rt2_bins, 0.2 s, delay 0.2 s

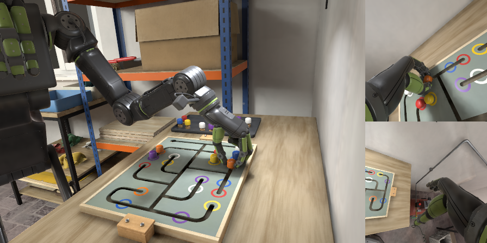R 510 10 312, 0 0 -100, 100 0 0, 96, tips 15 -12 123, 21 106 124, 4 106 125, -13 107 122, -28 104 102. L 569 391 35, -1 0 -100, -89 -45 1, 14, tips 15 -31 124, 23 -61 125, 6 -61 125, -10 -43 56, -22 -42 51. Base. Camera 945 -40 329, -75 58 -31, 63 77 -8

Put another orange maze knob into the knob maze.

0 128 128 128 128 128 128 0 128 128 128 128 128 128 128 128 128 128 128 128 128 128 128 128 128 129 128 128 128 254 128 128 128 128 128 128 128 128 128 128 128 128 128 128 128 128 128 128
